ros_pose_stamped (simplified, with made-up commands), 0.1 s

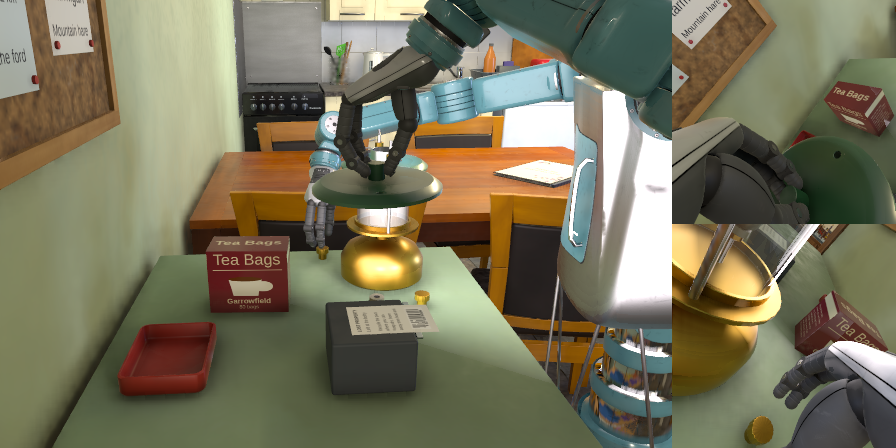R 598 -78 50, -1 0 -100, 9 100 0, 52, tips 15 13 124, 24 80 125, 7 80 125. L 422 315 294, 0 -1 -100, -100 -2 0, 11, tips 16 -33 124, 24 -59 125, 7 -60 125. Base. Camera 312 959 441, 23 -92 -32, -97 -24 0
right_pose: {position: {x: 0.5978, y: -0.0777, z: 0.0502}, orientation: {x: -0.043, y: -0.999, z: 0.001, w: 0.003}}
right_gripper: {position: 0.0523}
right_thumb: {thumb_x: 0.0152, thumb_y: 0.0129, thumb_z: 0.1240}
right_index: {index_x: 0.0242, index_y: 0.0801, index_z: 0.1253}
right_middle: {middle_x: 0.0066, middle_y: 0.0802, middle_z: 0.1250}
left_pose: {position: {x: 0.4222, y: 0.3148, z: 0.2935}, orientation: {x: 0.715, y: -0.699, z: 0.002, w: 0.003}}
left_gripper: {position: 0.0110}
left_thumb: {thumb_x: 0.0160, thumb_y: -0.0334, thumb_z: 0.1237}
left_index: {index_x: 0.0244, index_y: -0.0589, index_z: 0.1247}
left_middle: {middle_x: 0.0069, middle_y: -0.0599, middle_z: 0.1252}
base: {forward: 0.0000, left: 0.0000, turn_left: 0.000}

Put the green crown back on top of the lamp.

right_pose: {position: {x: 0.5978, y: -0.0779, z: 0.0502}, orientation: {x: -0.043, y: -0.999, z: 0.001, w: 0.003}}
right_thumb: {thumb_x: 0.0153, thumb_y: 0.0129, thumb_z: 0.1241}
right_index: {index_x: 0.0241, index_y: 0.0803, index_z: 0.1253}
right_middle: {middle_x: 0.0066, middle_y: 0.0803, middle_z: 0.1249}
left_pose: {position: {x: 0.4354, y: 0.2652, z: 0.3196}, orientation: {x: 0.722, y: -0.692, z: 0.001, w: 0.003}}
left_gripper: {position: 0.0000}
left_thumb: {thumb_x: 0.0174, thumb_y: -0.0535, thumb_z: 0.1158}
left_index: {index_x: 0.0220, index_y: -0.0483, index_z: 0.1208}
left_middle: {middle_x: 0.0060, middle_y: -0.0479, middle_z: 0.1196}
